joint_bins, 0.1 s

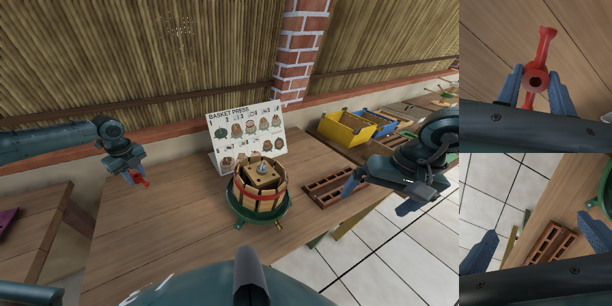R joints 84 77 -77 123 -87 97 -114, 361 -326 234, 1 0 -100, 34 94 1, 106. L joints 95 67 -107 98 90 -78 -86, 450 379 145, -1 0 -100, 90 -44 -1, 33. Torso joints 434. Base. Camera 114 8 572, 76 7 -64, 9 -100 0

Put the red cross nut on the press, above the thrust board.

128 128 128 128 128 128 128 247 134 117 135 133 134 120 157 0 129 128 128 128
